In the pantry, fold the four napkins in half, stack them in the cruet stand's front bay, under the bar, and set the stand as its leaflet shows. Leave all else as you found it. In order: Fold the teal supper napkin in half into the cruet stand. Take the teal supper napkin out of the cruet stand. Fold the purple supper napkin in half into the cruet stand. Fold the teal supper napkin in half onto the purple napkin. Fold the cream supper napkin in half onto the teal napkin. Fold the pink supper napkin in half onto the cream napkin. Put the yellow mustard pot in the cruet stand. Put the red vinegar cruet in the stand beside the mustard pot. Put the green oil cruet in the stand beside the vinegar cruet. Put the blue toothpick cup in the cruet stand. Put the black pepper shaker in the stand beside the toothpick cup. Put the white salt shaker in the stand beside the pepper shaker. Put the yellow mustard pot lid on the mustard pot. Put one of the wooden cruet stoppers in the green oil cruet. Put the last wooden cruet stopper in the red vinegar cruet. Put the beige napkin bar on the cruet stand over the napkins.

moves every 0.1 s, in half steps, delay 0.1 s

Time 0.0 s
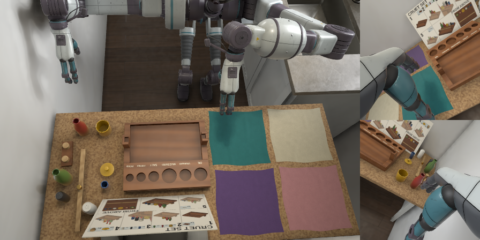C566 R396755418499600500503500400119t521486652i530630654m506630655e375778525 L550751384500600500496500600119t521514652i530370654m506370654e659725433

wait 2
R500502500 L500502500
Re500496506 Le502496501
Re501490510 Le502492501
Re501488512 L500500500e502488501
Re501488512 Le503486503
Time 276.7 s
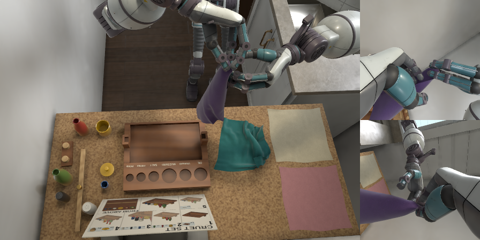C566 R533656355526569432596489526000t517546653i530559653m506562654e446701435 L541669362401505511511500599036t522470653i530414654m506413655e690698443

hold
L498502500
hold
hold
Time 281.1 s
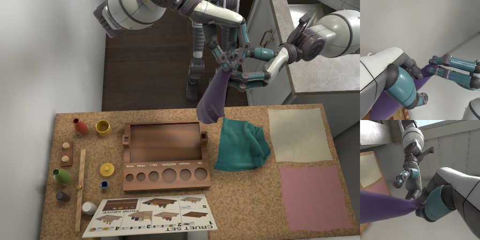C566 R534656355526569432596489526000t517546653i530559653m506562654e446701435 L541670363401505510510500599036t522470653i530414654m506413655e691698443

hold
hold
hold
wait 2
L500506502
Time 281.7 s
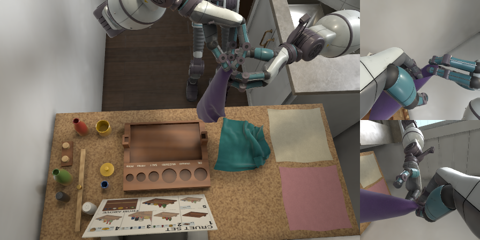C566 R534656355526569432596489526000t517546653i530559653m506562654e446701435 L541670363401505510510500599036t522470653i530414654m506413655e691698443

L500514502
L502524501
L502532501
L501544504e509516504
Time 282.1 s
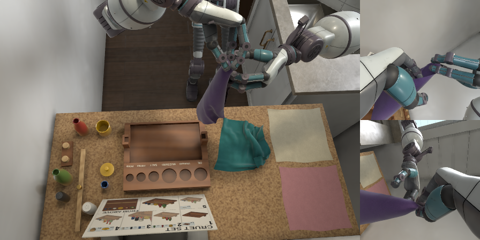C566 R534656355526569432596489526000t517546653i530559653m506562654e446701435 L541674364401505510510500599036t522470653i530414654m506413655e692701443

L501552506e512520505
L506556507e511532503
L508558506e511542501
L510558506e514542505
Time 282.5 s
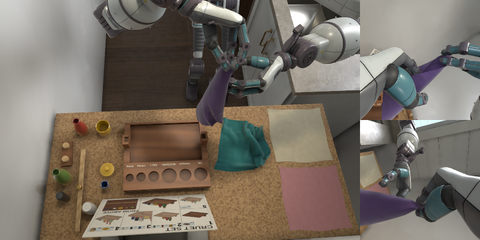C566 R534655355526568432596489526000t517546653i530559653m506562654e446701435 L542685365401505510510500599036t522470653i530414654m506413655e694707444

L510560506e511544503
L507542504e509534504
L507542504e507528504
L505524503e505520503
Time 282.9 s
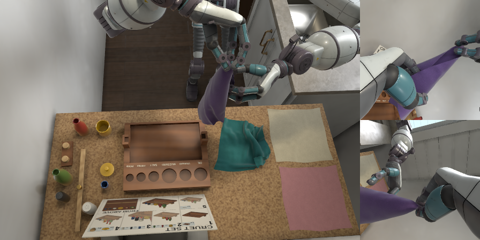C566 R534656355526569432596489526000t517546653i530559653m506562654e446701435 L543696366401505510510500599036t522470653i530414654m506413655e696715444

L503518503e505512503
L500512502e502506501
Le500500500
hold
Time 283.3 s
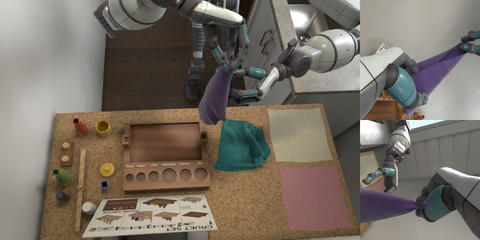C566 R534655355526568432596489526000t517546653i530559653m506562654e446701435 L544699366401505510510500599036t522470653i530414654m506413655e697717445

hold
hold
hold
hold
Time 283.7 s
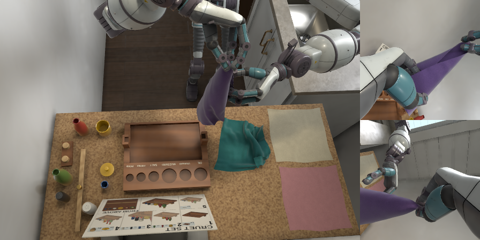C566 R534656355526569432596489526000t517546653i530559653m506562654e446701435 L544699366401505510510500599036t522470653i530414654m506413655e697717445

hold
hold
hold
hold
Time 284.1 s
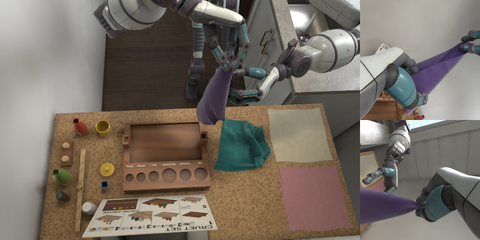C566 R534656355526569432596489526000t517546653i530559653m506562654e446701435 L544699366401505510510500599036t522470653i530414654m506413655e697717445

hold
L502504501t500499500i500501500m500503499
L504512501t500496500i500504500m500506499
L509522502
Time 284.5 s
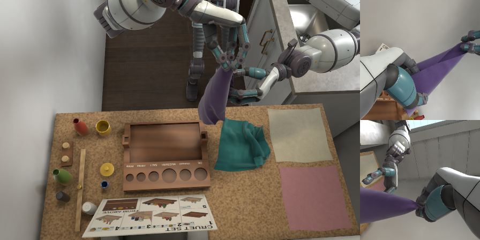C566 R534656355526569432596489526000t517546653i530559653m506562654e446701435 L544699366401505510510500599034t522470653i530415654m506415655e697718445

L514530505t500496500i500504500m500505500
L516534506t500497500i500504500
L514534505500500498500t500501500i500499500m500499500
L509526504t500497500i500502500m500501500
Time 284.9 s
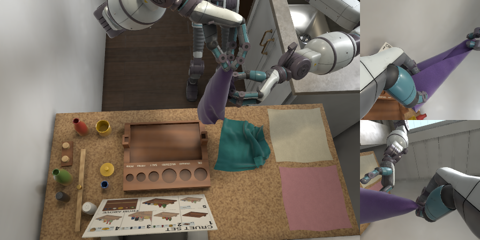C566 R534656355526569432596489526000t517546653i530559653m506562654e446701435 L547706367401505510510500599024t522465653i530420654m506421654e700722447

L505516503t499500500i500501500
Li499500500m501500500
Lt500494499i500503499m500502499
L500500500t500499500i500501500m500500501
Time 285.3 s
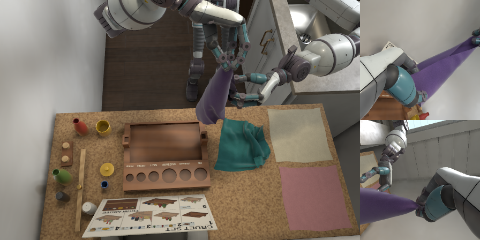C566 R534656355526569432596489526000t517546653i530559653m506562654e446701435 L548709368401506510510500599024t521465653i530420654m506421654e700723448

Lt500498500m500501500
Lt501495499i500504500m500502500
Lt500501501i500499501m500499500
Li500499500m500499500
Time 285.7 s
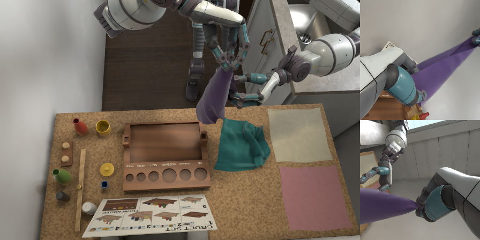C566 R534656355526569432596489526000t517546653i530559653m506562654e446701435 L548709368401506510510500599016t522460652i530423654m506422654e700723448

hold
Li500499500
L504500499t500496500i500503500m500503500
L513498495t500493499i500504500m500505500
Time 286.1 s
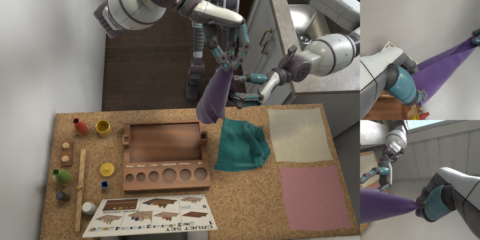C566 R534656355526569432596489526000t517546653i530559653m506562654e446701435 L548709368401506510511500599021t521463654i530421655m506421654e700723448

L519496493i500505500
L514494497t500495500i500505500m500505500
Lt500497500i500505500m500505500
L500500500t500497500i500505500m500505500
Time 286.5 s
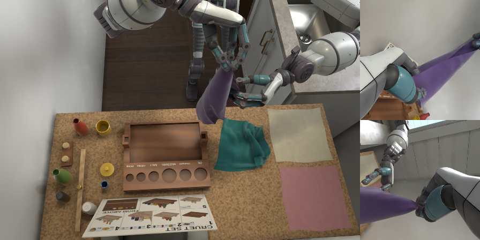C566 R534656355526569432596489526000t517546653i530559653m506562654e446701435 L551708367401506510510500599008t521456653i530427655m506427654e702718449

Lt500496500i500505500m500505500
Lt500496500i500505500m500505500
Lt500496500i500506500m500505500
L500500500t500496500i500506500m500505500
